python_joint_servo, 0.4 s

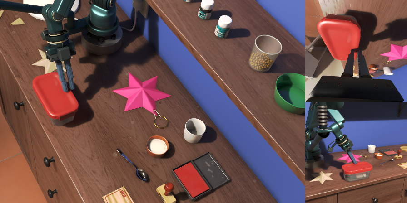R joints 60 18 112 39 40 -88, 207 -229 883, 48 -3 -88, 0 100 -3, 11. Camera 994 -581 1932, -46 42 -78, 53 84 13
arm.servo_j([1.039, 0.323, 1.949, 0.681, 0.693, -1.542])
arm.gripper.move(0.011)

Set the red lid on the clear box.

arm.servo_j([1.054, 0.361, 1.924, 0.693, 0.717, -1.556])
arm.gripper.move(0.006)
